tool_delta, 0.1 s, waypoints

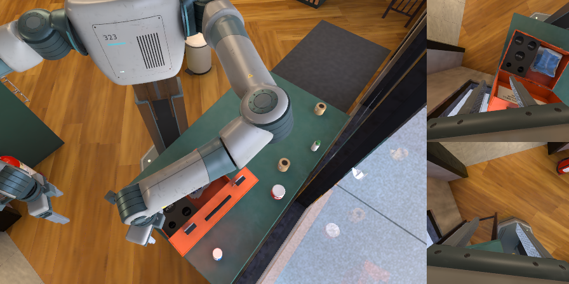R -561 921 255, 0 100 0, -46 0 89, 100. L -184 800 157, -4 100 0, 27 1 96, 63. Base. Camera 1103, -1 87 49, 100 1 0

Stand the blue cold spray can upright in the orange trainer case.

R500500501500499501500 L440509462499498516500 B500500500
